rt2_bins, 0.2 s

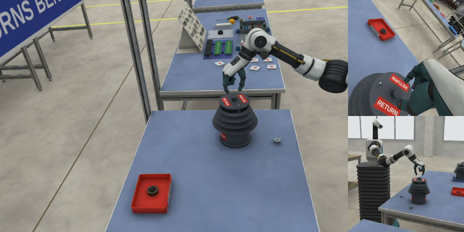R 520 -615 257, 0 0 -100, 100 5 0, 22, tips 15 21 124, 15 73 125, 6 43 74, -10 41 66, -21 39 59. Base. Camera 885 477 923, -8 -83 -56, -98 17 -12

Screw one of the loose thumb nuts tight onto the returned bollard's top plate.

0 128 129 128 128 128 128 196 128 128 128 128 128 128 128 128 128 128 128 128 128 128 128 127 125 128
